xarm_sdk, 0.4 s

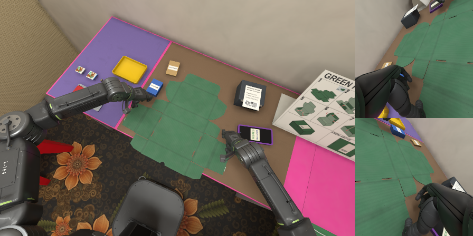R 551 -199 844, -12 -7 -99, 86 48 -14, 30, tips 13 10 92, 13 67 92, 5 37 62, -8 34 56, -18 32 50. L 576 220 845, -11 9 -99, -80 59 14, 30, tips 13 -10 92, 13 -67 91, 5 -37 62, -8 -34 56, -18 -32 50. Base. Camera 353 -37 1556, 30 10 -95, 39 -92 2
right.set_servo_cartesian([550.5, -199.0, 844.0, -171.7, 0.1, 119.1])
right.set_gripper_position(312)
right.move_thumb(13.1, 9.6, 91.7)
right.move_index(13.1, 66.9, 91.8)
right.move_middle(4.8, 36.7, 62.2)
right.move_ring(-8.3, 33.9, 55.7)
right.move_little(-18.2, 32.4, 50.4)
left.set_servo_cartesian([576.4, 219.9, 844.9, 171.8, 0.1, -126.4])
left.set_gripper_position(314)
left.move_thumb(13.1, -9.6, 91.8)
left.move_index(13.0, -67.2, 91.5)
left.move_middle(4.9, -36.8, 62.2)
left.move_ring(-8.5, -33.8, 56.0)
left.move_little(-17.5, -32.4, 50.4)
base.move(0.0, 0.0, 0.0)

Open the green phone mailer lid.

right.set_servo_cartesian([553.2, -198.3, 807.2, -171.7, 0.1, 118.5])
right.set_gripper_position(259)
right.move_thumb(13.1, 13.6, 90.7)
right.move_index(13.5, 65.4, 91.7)
right.move_ring(-8.3, 33.9, 55.5)
right.move_little(-17.2, 32.4, 50.4)
left.set_servo_cartesian([577.8, 219.4, 806.9, 172.3, 0.2, -126.0])
left.set_gripper_position(258)
left.move_thumb(13.1, -12.6, 90.8)
left.move_index(13.1, -65.3, 91.4)
left.move_middle(4.8, -36.8, 62.1)
left.move_ring(-8.5, -33.9, 55.7)
left.move_little(-17.5, -32.4, 49.4)
base.move(-0.1, 0.0, 0.0)
